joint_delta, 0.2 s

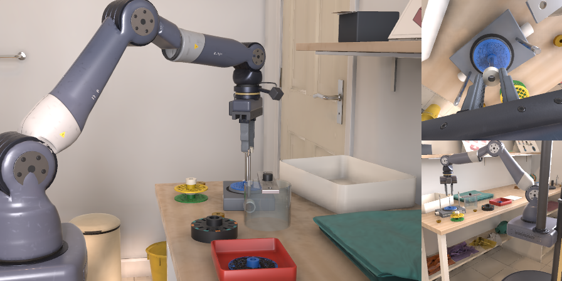R joints -25 48 50 0 82 59, 588 243 144, 1 0 -100, -57 -82 -1, 25. Torso joints 419. Camera 162 -1097 391, 24 96 -16, 97 -24 0

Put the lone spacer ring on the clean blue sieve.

R500500506500492500494
